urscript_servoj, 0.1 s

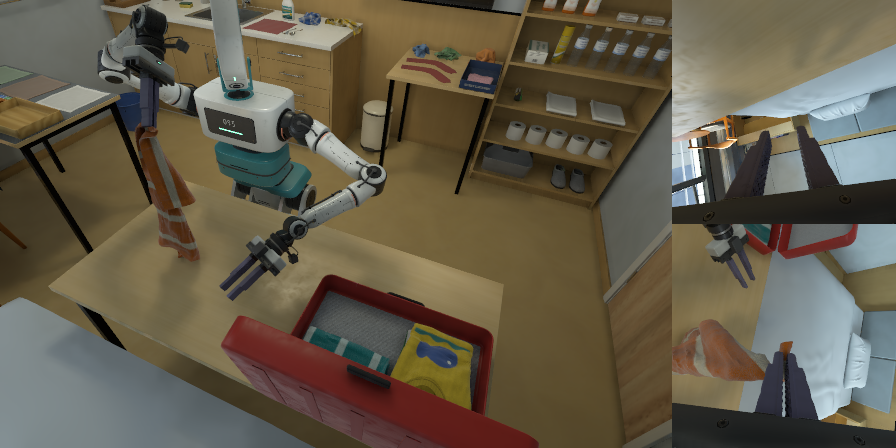R joints 129 13 -69 79 90 -93 -27, 486 34 510, 64 30 -71, 73 5 68, 4. L joints 50 72 -63 107 48 -16 23, 616 286 118, 84 -39 -38, 46 88 10, 36. Torso joints 264. Base. Camera 1075 787 968, -68 -27 -69, -40 92 3
servoj([2.2593, 0.2213, -1.2076, 1.3842, 1.5771, -1.6314, -0.4668]) # right
rq_move(246) # right
servoj([0.8678, 1.2628, -1.1024, 1.8690, 0.8408, -0.2849, 0.4049]) # left
rq_move(184) # left
set_torso([0.264])
set_base([0.000, 0.000, 0.0000])

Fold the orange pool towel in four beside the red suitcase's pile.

servoj([2.2599, 0.2211, -1.2078, 1.3846, 1.5767, -1.6318, -0.4686]) # right
rq_move(250) # right
servoj([0.8766, 1.2950, -1.1786, 1.9347, 0.9282, -0.1457, 0.3330]) # left
rq_move(188) # left
